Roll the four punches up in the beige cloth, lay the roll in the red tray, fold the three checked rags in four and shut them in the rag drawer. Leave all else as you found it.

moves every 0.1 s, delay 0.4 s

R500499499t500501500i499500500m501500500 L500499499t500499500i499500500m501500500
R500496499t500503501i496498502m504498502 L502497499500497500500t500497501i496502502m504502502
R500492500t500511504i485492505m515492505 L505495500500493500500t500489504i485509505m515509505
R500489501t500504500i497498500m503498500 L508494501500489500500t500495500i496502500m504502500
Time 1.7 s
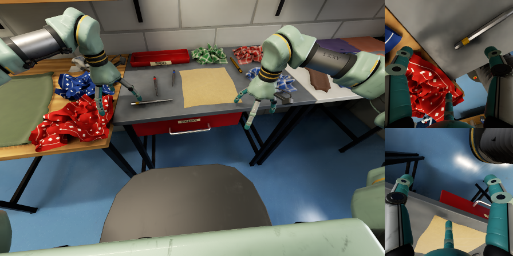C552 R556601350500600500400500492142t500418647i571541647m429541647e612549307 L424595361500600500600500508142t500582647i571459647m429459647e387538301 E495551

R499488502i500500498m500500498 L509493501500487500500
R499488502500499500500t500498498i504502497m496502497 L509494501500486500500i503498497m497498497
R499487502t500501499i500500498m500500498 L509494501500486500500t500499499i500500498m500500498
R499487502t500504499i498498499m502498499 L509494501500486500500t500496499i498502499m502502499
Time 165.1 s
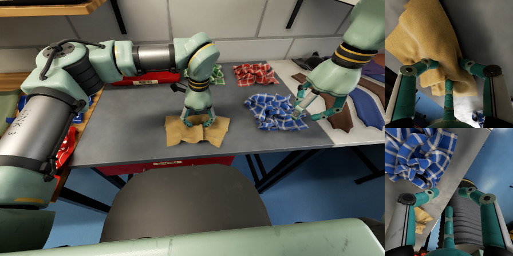C551 R581570322500600500501500400044t500470646i526515647m474515647e633526278 L505595337500600499498501600056t500535647i531482646m468481647e437536319 E495551

Li501500500
Lt500506500m496497500
Li498501500m496498500
hold
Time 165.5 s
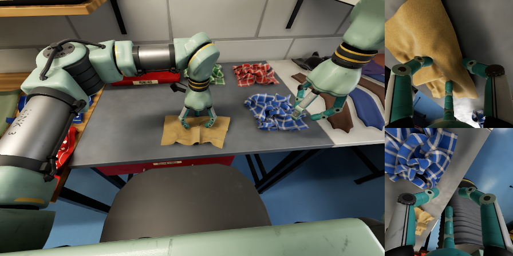C551 R581570322500600500501500400044t500470646i526515647m474515647e633526278 L505595337500600499498501600066t500538647i539477646m466480647e437536319 E495551

hold
Lt500503500i502499500m497498500
hold
hold
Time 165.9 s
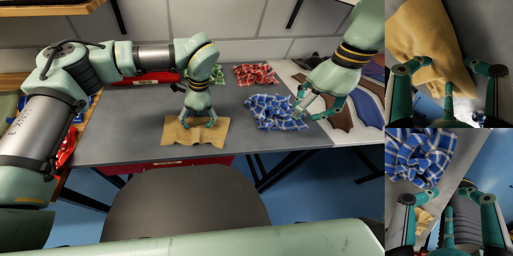C551 R581570322500600500501500400044t500470646i526515647m474515647e633526278 L505595337500600499498501600072t500544647i538478646m462478647e437536319 E495551

hold
Lt500503500i503498500m497498500
hold
Lt500503500
Li502499500
Lt500504500i504498500m497498500
Lt500503500
hold
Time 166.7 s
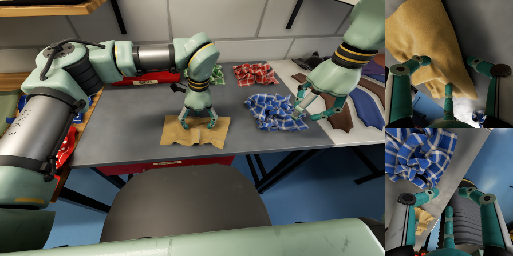C551 R581570322500600500501500400044t500470646i526515647m474515647e633526278 L505595337500600499498501600081t500549647i542476646m458475647e437536319 E495551

hold
Lt500503500i503498500m497499500
hold
hold
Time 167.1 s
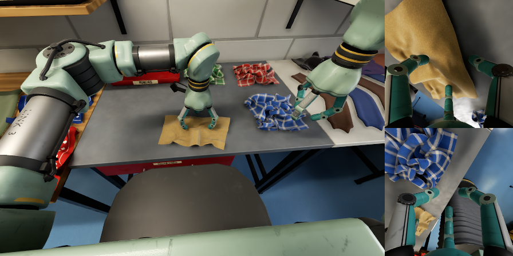C551 R581570322500600500501500400044t500470646i526515647m474515647e633526278 L505595337500600499498501600088t500552647i545474646m455474647e437536319 E495551

Lm499499500
Lt500504500i503498500m497498500
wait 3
Lt500503500i503498500m497498500
hold
hold
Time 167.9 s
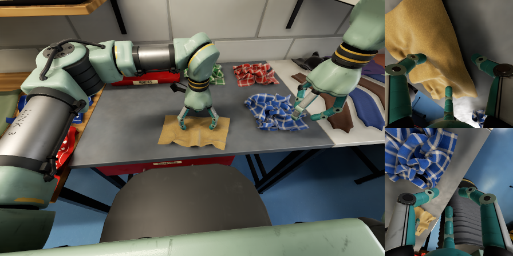C551 R581570322500600500501500400044t500470646i526515647m474515647e633526278 L505595337500600499498501600099t500558647i550471647m450471647e437536319 E495551

hold
Lt500503500i503499500m497498500
hold
Li503499500
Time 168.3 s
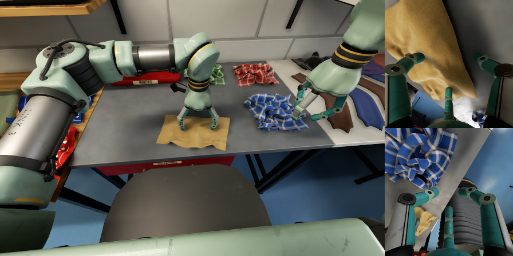C551 R581570322500600500501500400044t500470646i526515647m474515647e633526278 L505595337500600499498501600106t500561647i552469647m447470647e437536319 E495551

L499499499
hold
hold
Lt500503500i503498500m497498500
hold
Lt500503500
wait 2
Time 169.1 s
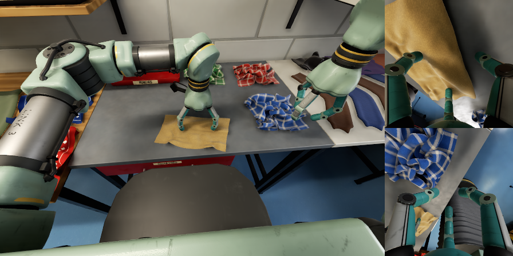C551 R581570322500600500501500400044t500470646i526515647m474515647e633526278 L505595337500600499498501600113t500564647i556468647m444468647e437536319 E495551

L499497499
L499494499
L499489499
L499486499
L500483499
L500482499
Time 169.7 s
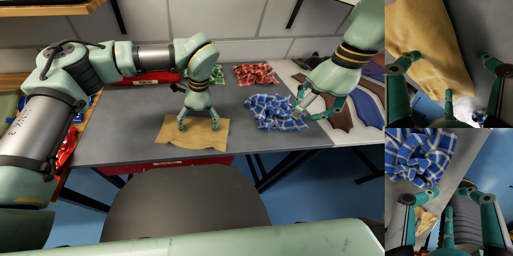C551 R581570322500600500501500400044t500470646i526515647m474515647e633526278 L505595337500600499498501600118t500567647i558467647m442466647e437536319 E495551

L500481498
L499483498
L499488498
hold
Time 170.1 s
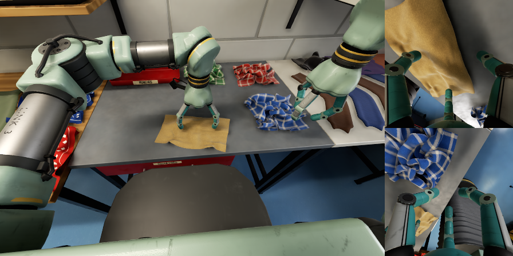C551 R581570322500600500501500400044t500470646i526515647m474515647e633526278 L505591337500600499498501600118t500567647i558467647m442466647e437532319 E495551

hold
hold
R488499501500497500500t500497500i503501500m497502500 L491498501500504500500t500498500i499501500m501501500
R478500503500494500500t500496500i504502500m496502500 L482498502500509500500t500494500i496503500m503502500
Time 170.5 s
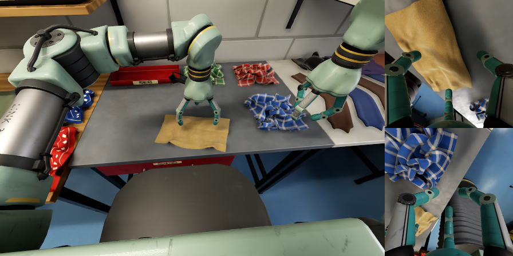C551 R581570322500600500501500400044t500470646i526515647m474515647e633526278 L505586336500600499498501600118t500567647i558467647m442466647e437530319 E495551

R469501505500491500500t500495500i505503500m495503500 L475499502501513500500t500497500i498501500m501501500
R466502505500491500500m497502500 L473499502501514500500t500497500i496502500m503502500
R465504505500491500500t500495500i504503500m496503500 L474499502501514500500t500492501i489506501m510506501
R466506506501491500500m497502500 L476499502500514500500t500498500i497502500m503502500
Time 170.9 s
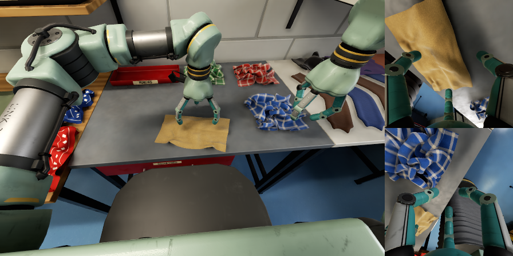C551 R579570323500600500504500400049t500467646i528516647m472516647e632526280 L503586337500600499502501600115t500565647i557467647m443467647e435529318 E495551

R467507506501491500500t500495500i505503500m495503500 L476499502500514500500t500499500m502501500
R467508507500491500500 L477499502500513500500t500500499i496502500m503502500
R468508507500492500500t500495500i505503500m495503500e479498525 L477498502500513500500t500500499i500500499m501501499
R468509507500492500500i503501500m497502500e479498524 L478498502500512500500t500499500i496502500m502501500
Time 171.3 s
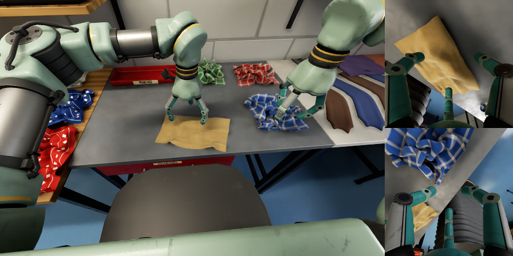C551 R568572325500600500514500401060t500462646i532519647m468519647e627524288 L495586338500600500518500598099t500558647i549472647m450471648e428528317 E495551

R469510507500492500500t500495500i505502500m495503500 L479499501500512500500t500491500i489506499m510506499
R469511507500492500500 L480499501500512500500t500497500i497502500m502501500
R469513508500492501500t500495500i505503500m495502500 L481501501500512500500t500492500i492504500m509505499
R469515508501493501500 L481502502500511500500t500501500i505497500m497498500
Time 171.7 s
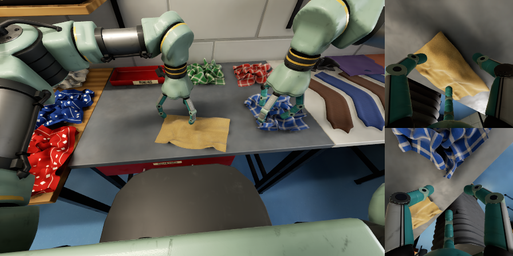C551 R558575327501600500524500403070t500457646i537522647m463522647e620523297 L488586339500600500532500595099t500559646i549472647m451472647e422527315 E495551

R470519509501493501500t500495500i504503500m496502500 L482504502500511500500
R471522509501493500500m497502500 L483506501500510500500t500502500i505497500
R471524509500493500500t500496500i504502500m496503500 L484507501501510500500i502499500m498499500
R472524508500494500500t500497500 L485507501501510500500
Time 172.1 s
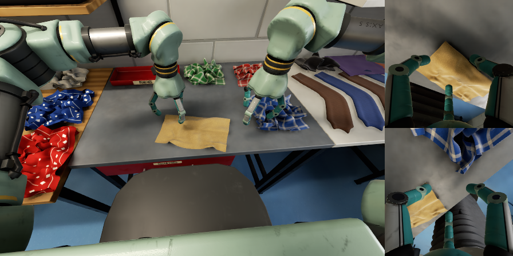C551 R548579330500600500533500405081t500452646i542524647m458524647e613524304 L482586340500600500545500589083t500552647i542476647m458476647e416526313 E495551

R480517506500496500500 L489505501
R489509503 L494502500500504500500
L498500499
hold
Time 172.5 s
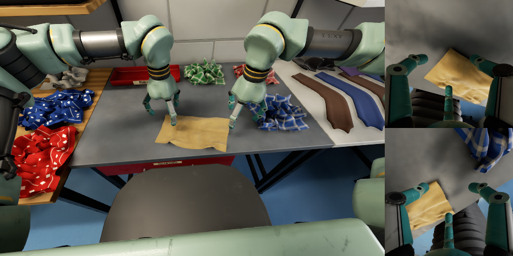C551 R538587334500600500540500408089t500447646i546526647m454526647e605527311 L476589340500600500555500583092t500554647i546473647m454473647e412527312 E495551

hold
hold
R500503499 L499504498
R501508499 L500508496e500510502
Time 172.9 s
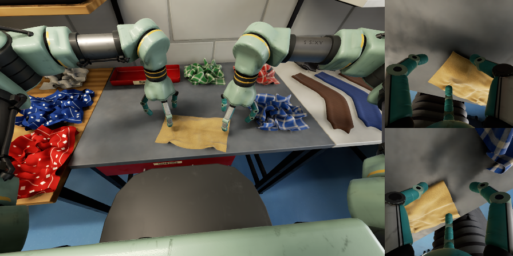C551 R536590334500600500541500409091t500446646i546527647m454527647e603529313 L475589340500600500558500581092t500554647i546473647m454473647e411528311 E495551

R501512499 L500512495e498515502
R501512499 L500512495e499513502
R501510499 L499511496
R501509499 L499509497
R500507499 L500508498
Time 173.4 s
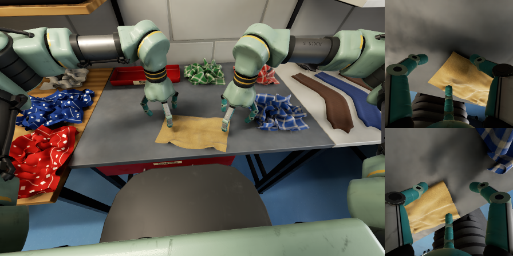C551 R536591335500600500541500409091t500446646i546527647m454527647e603530313 L475591340500600500558500582092t500554647i546473647m454473647e411530312 E495551

R500507499 L500507498
R499505499 L500506499
R500505499 L499505499
R500503499 L499504499
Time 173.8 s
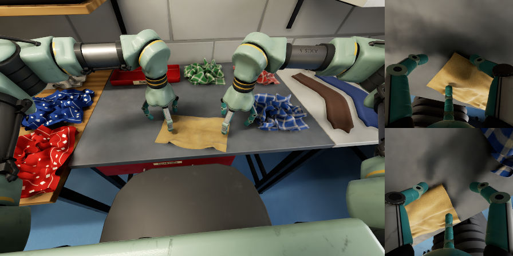C551 R536595335500600500541500409091t500446646i546527647m454527647e603532313 L475595339500600500558500582092t500554647i546473647m454473647e410532312 E495551

R500503499
L500501499
hold
L500499499
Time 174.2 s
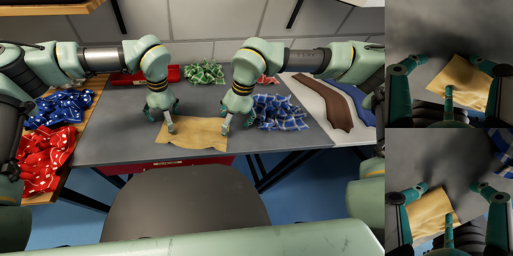C551 R536597335500600500541500409091t500446646i546527647m454527647e603534314 L475597339500600500558500582092t500554647i546473647m454473647e410534312 E495551

hold
hold
R499499499 L500500499
R499501499 L500502499
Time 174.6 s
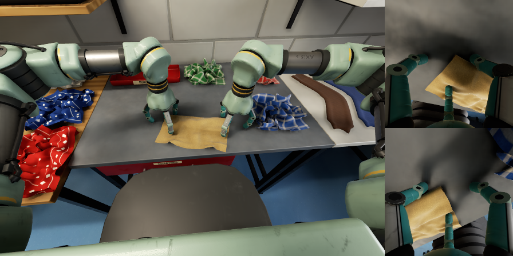C551 R536598335500600500541500409091t500446646i546527647m454527647e603534314 L475598339500600500558500582091t500554647i546473647m454473647e410534312 E495551

R499503499 L500504499
R500504499 L499505499
R500505499
R500504499m499500500 L499504499
hold
R500503499
Rt500503500i497499500m503498500 Lt500497500i497502500m503502500
R499503499t500508500i491495500m509494500 L500504499t500492500i490505500m510506500
Rt500515499i481489498m519489498 Lt500484499i480511498m520511498
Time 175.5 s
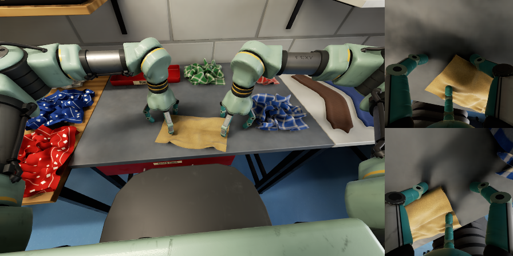C551 R531603337500600500541500409091t500446646i547526647m454527646e597540316 L469603342500600500558500581091t500554647i547473646m454473646e405540316 E495551

Rt500525495i468482492m531482492 L501503500t500476495i467518492m532518492
R498503500501500501500t500519496i475486494m523487494 L501503500t500473493i467519489m532519489
Rt500510499i489494498m510494499 Lt500480495i481511493m520512493
Rt500501502i501501503m499501503 L500501498t500492500i495503501m505503501
R499501498i504503504m496502504 L500501498t500500503i504498505m497498505
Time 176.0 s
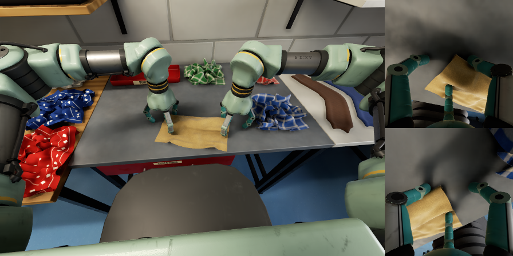C551 R531604337500600500541500409068t500458646i538521646m465520645e597540316 L470603342500600500558500581067t500543646i536479646m465480645e405540316 E495551

Rt500499502i503502503 L500503498t500502504i506497506m494497506
Ri503502502 L500505498
R500504499m497502502 Lt500500503i501499503m498499503
Rt500499501i504502502m497502502 Li501499502
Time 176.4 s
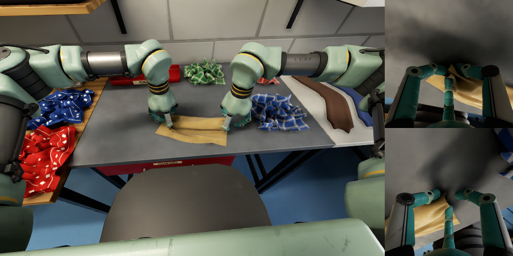C551 R536599335500600501541501409034t500472644i521512643m480511643e603535314 L476599339500600500558500582017t500521641i512493640m488493639e411535312 E495551

R500504498t500497501i505503502m495503502 L500505498t500503502i503498502m496498502
R499504498t500491502i510506503m490506503 Lt500512503i511494503m488493503
Rt500485502i516509503m484509503 L500505498t500522503i520489503m479488503
R499504499t500484502i517510503m483510503 L500504498t500525503i523487503m477487503
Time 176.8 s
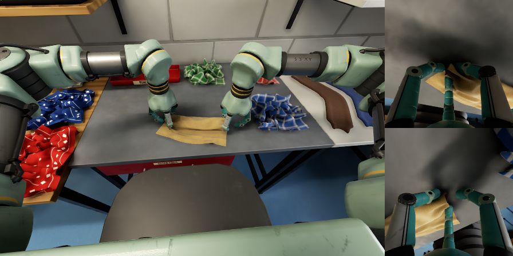C551 R530604337499600501541501409034t500472645i521512644m480512644e597540316 L470604342500600502558499581021t500520644i516491644m485491643e405540316 E495551

R500504499t500485501i517510502m483509502 Lt500523502i522487502m478488502
Rt500489500i515509501m485508502 L499505499t500517500i519489501m481490501
R501504499t500492500i515509502m486507502 L499505499t500512500i516490501m484491501
Rt500499500i513508502m488507502 L499504499i514492500m487493501
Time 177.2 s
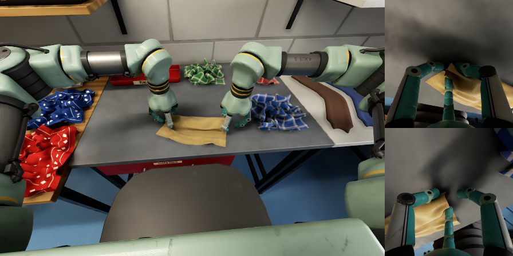C551 R530604337499600501541501409049t500465646i527515645m473516645e597540316 L470604342500600501558499581040t500530646i523487645m476486645e405540316 E495551

R500503498t500502500i500500501m500500501 Lt500497500i502499501m500500501
Rt500513499i485491498m516491498 Li497502501m504502501
Rt500523495i471483491m530483491
R499503499t500530491i461478483m538479483 L500504499t500495500m504502501
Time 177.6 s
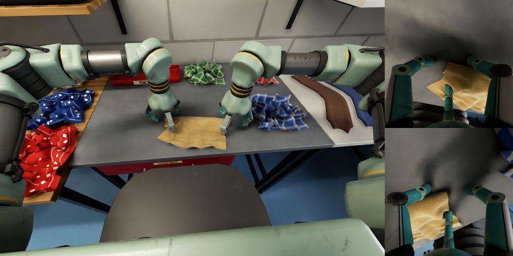C551 R530603337499600500541501409075t500451647i538522646m461522646e597540316 L470603342500600500558500581079t500551646i539477646m460476645e406540316 E495551

Rt500494501i510506502m490506502 L500504499t500495500m504502501
Rt500483505m478513508
Rt500481505i526515509 L500503499t500496500i494503500m505503500
Rt500487503i513508503m486508504 Lt500486497i480511496m519511496
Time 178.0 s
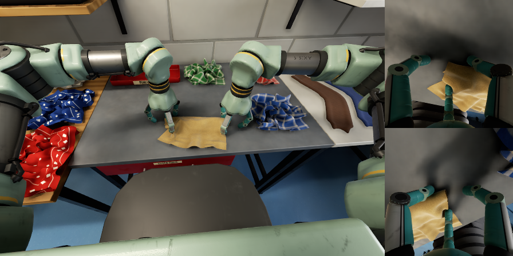C551 R530604337500600500541500409037t500468644i521512642m479512642e597540316 L470603342500600500558500581079t500547646i542476646m459477646e406539316 E495551

R500503500t500492501i507505502m489506502 Lt500476493i468518489m531518489
Rt500487500i489494498m509495498 Lt500477493i471517490m528516490
Rt500511497i468481489m531482489 L499502499t500487497i486508496m514508496
Rt500520495i465479486m535480486 L499501499t500499503i502498505m498499505
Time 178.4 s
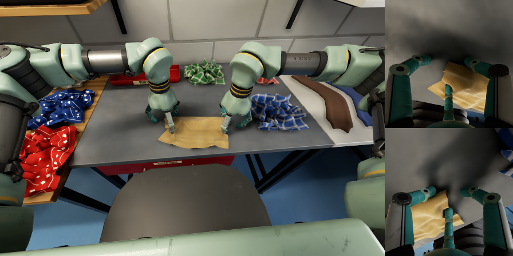C551 R530603337499600501541501409059t500460647i533519646m470518645e597540316 L470603342500600500558500581072t500542646i540477646m462478646e406540316 E495551

R500502498t500506500i512507502m486508503 L499502499t500507506i512492508m488493508
Rm473516508 L500504499t500508506i513492507m488493507
R500499499500500500500t500490503 L500499499t500506504i507496504m493496504
Rt500492502i513507502m484509503 Lt500503503i503498503m497499503
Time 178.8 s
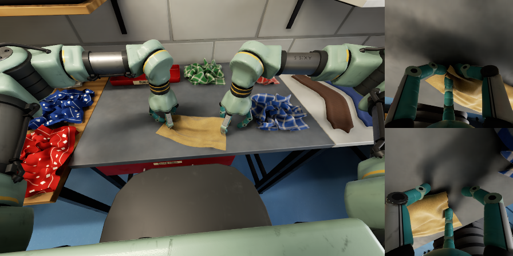C551 R535599335499600501541501409038t500456646i517510642m484509641e603535314 L476600339500600500558500582013t500519640i511494638m490494638e411535313 E495551

Rt500498500i509505501m488507502 Li502499502
Rm489506502
Ri507503501m490506501
Rm491505502
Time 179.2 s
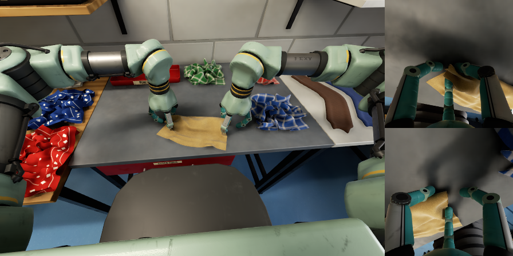C551 R530604337499600501541501409060t500458647i532519645m470517645e597540316 L470604342500600501558499581028t500521645i520488645m481489644e405540316 E495551

Rt500501500i501500501m497502501 L499503499
Lt500503501m498499501
Rm500500501 L499504499i501500501
R499503499t500507499i491495499m509495499 L500504499t500500501i500501500m500500501
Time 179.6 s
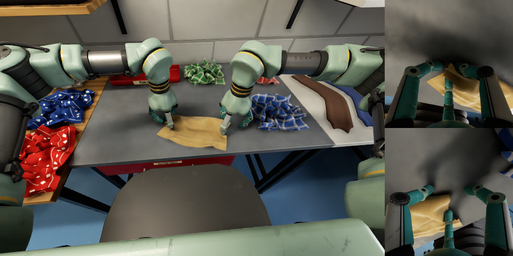C551 R530603337499600501541501409070t500457647i537522646m462522646e597540316 L470604342500600500558500581028t500521645i520488645m482489645e405540316 E495551

Rt500517496i479488494m521488495 Lt500497499i495503499m504503499
Rt500526492i468482487m532482488 Lt500494498i491505497m508505497
Rt500519494i477487491m523487492 L500504499t500490496i487507494m512507494
Rt500489504i513508505m488507505 Lt500492497i491505496m509505496
R498498499 Lt500496499i497502499m503502499
Rt500483505 L500502498t500501502i503499502m498499502
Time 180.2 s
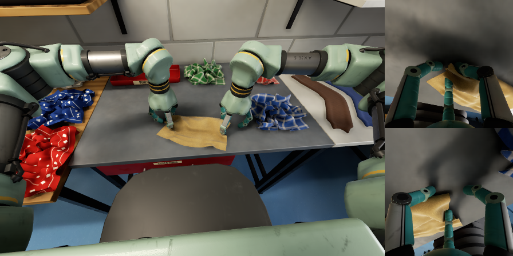C551 R529604337499600501541501409044t500469644i525514644m474515644e597540316 L471604342500600501558499581024t500520645i518490645m484490645e405540316 E495551

R499501499t500488502m488507503 L500503498t500503503i505498503m496498503
Rt500483502i500500501m499501501 Li505497503m495498503
Rt500483501i484491495m516491495 L500504498t500504503m496498503
R500503499t500501499i470482486m530482485 Li504498503m496498503
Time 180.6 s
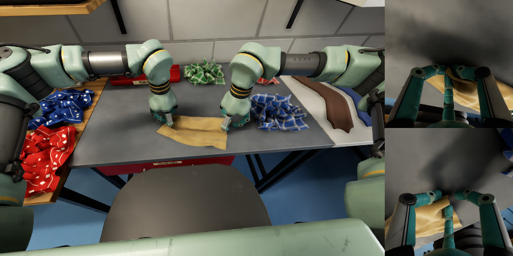C551 R535598335499600501541502409045t500469646i527515645m474515645e602535314 L476599339500600501558499582006t500513642i509495641m491495641e411535313 E495551

Rt500518495i464479479m536479478 Lm495498503
Rt500504500i512507506m488507506
R500503499t500502501i525515511m474516512 L500504498i504498502
Rt500502502i522515510m477516511 Lt500506503i505497503m494497503
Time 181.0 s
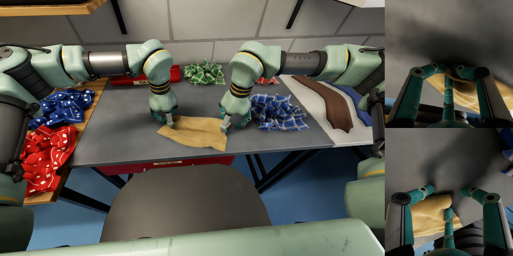C551 R529604337499600501541502409049t500453647i522513644m479512644e597540316 L471604342500600501558499581010t500512643i512493643m490494643e406540316 E495551

R499503499t500501501i512508502m486509503 L500503498t500508503i506496503m493496503
Rt500490502i500501501m498502502 Lt500508503m493496503
Rt500485501i484491494m515492495 L500504499t500509503i506496503m492496503
R500503498t500510495i462478482m537479483 Lt500509503i507495503m492496503
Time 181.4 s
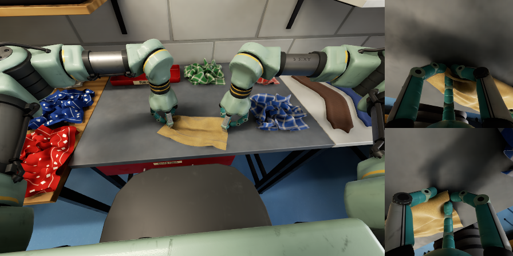C551 R529604337499600502541502409040t500464646i522512645m480511644e597540316 L471604342500600501558499581010t500513644i513493644m489494644e406540316 E495551

Rt500513495i467481485m532482485 L500504499i506496503
R499503500t500512498i492496498m507496498 Li506496503m493496504
Rt500500502i516513506m484513506 L500504499t500507503i506496503
Rt500495504i524517507m476517507 Lt500507503i507496503m493496504
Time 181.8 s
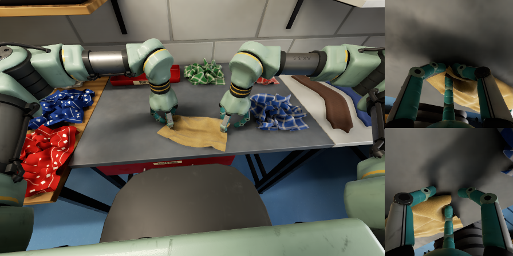C551 R529604337499600502541502409037t500459647i517510643m483510643e597540317 L471604342500600501558499581017t500517645i514492645m486492645e406540316 E495551

Rt500494504i521515506m479515506 L500504499
Rt500493503i513509503m485511503 L500504499m493497503
Ri509507502m489509502 Lt500505502i505497502m493497503
Rt500495501i508506502m490508502
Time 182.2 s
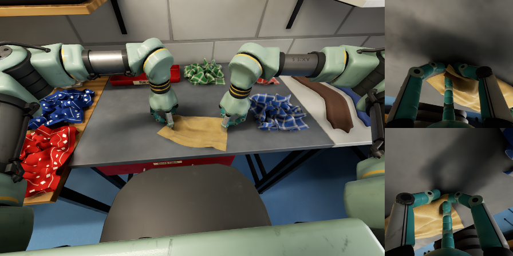C551 R529604337499600502541502409019t500472644i511505642m489505643e596540317 L471603342500600501558499581022t500520646i516491646m484490646e406540316 E495551

Rt500498501i504503502m495504502 L500504499t500499500i499501500m500501500
Rt500505499i496498500m505498500 Lt500493498i492505497m507505497
R500503499t500513496i487492496m514492496 Lt500489495i487508493m512508493
Rt500519493i479487491m522487491 L500503498t500489495i487508493m512507494
